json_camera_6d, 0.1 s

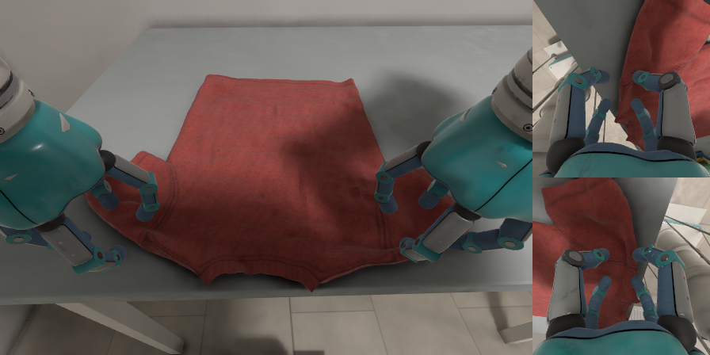R 150 42 235, -3 59 81, -60 63 -48, 44, tips 0 -29 123, 28 0 123, 0 28 123, -29 0 123. L -149 45 232, 4 58 81, -43 -72 54, 44, tips 0 28 123, 28 0 123, 0 -29 123, -29 0 123. Base. Head 0 48. Camera 253, 0 -67 -74
{"right": {"position": [0.150, 0.042, 0.235], "rotation": [0.798, 0.502, -0.334, -0.602, 0.634, -0.485], "gripper": 0.044, "thumb": [0.000, -0.029, 0.123], "index": [0.028, 0.000, 0.123], "middle": [0.000, 0.028, 0.123], "ring": [-0.029, 0.000, 0.123]}, "left": {"position": [-0.149, 0.045, 0.232], "rotation": [-0.900, 0.375, -0.223, -0.434, -0.720, 0.542], "gripper": 0.044, "thumb": [0.000, 0.028, 0.123], "index": [0.028, 0.000, 0.123], "middle": [0.000, -0.029, 0.123], "ring": [-0.029, 0.000, 0.123]}, "base": [0.000, 0.000, 0.000], "head": [0.000, 0.836]}

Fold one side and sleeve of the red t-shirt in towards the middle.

{"right": {"position": [0.156, 0.035, 0.217], "rotation": [0.786, 0.506, -0.355, -0.617, 0.597, -0.513], "gripper": 0.044, "thumb": [0.000, -0.029, 0.123], "index": [0.028, 0.000, 0.123], "middle": [0.000, 0.028, 0.122], "ring": [-0.029, 0.000, 0.123]}, "left": {"position": [-0.156, 0.037, 0.218], "rotation": [-0.875, 0.409, -0.260, -0.482, -0.672, 0.562], "gripper": 0.044, "thumb": [0.000, 0.029, 0.124], "index": [0.028, 0.000, 0.123], "middle": [0.000, -0.029, 0.124], "ring": [-0.029, 0.000, 0.123]}, "base": [0.000, 0.000, 0.000], "head": [0.000, 0.835]}
